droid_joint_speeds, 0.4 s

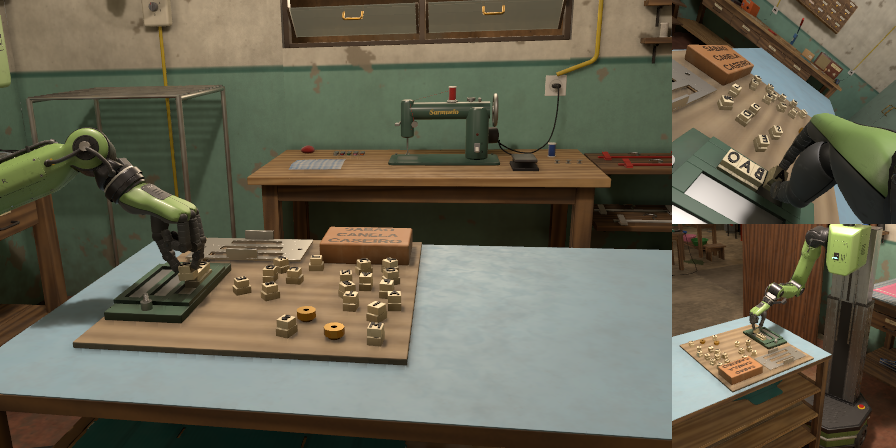R joints -8 21 119 -69 29, 457 -281 73, 13 -5 -99, 94 -31 14, 7, tips 15 32 125, 16 63 125, 7 44 71, -10 41 63. Torso joints 783. Base. Camera 576 -1283 407, 12 95 -27, 99 -13 -3

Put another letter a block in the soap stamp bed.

[-0.02, -0.03, -0.11, 0.14, 0.00, 1.00, 0.000, 0.000, 0.000, 0.000, 0.000, 0.000, 0.000, 0.000, 0.000, 0.000, 0.000, 0.000, 0.000, 0.000, 0.000, 0.000]
